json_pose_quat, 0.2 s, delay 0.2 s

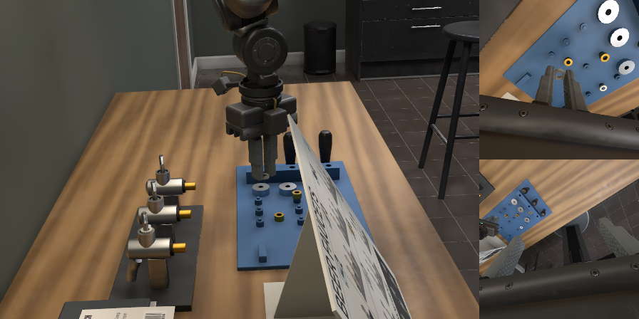R 456 20 511, 0 0 -100, 0 -100 0, 110. L 403 377 106, 0 0 -100, -54 -84 0, 16. Camera 67 1291 552, 35 -85 -40, -93 -36 -5
{"right": {"position": [0.456, 0.020, 0.511], "rotation": [0.000, 1.000, 0.000, 0.000], "gripper": 0.110}, "left": {"position": [0.403, 0.377, 0.106], "rotation": [0.000, 0.960, -0.279, 0.002], "gripper": 0.016}}

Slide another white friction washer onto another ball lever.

{"left": {"position": [0.466, 0.444, 0.152], "rotation": [0.000, 0.958, -0.286, 0.001], "gripper": 0.010}}
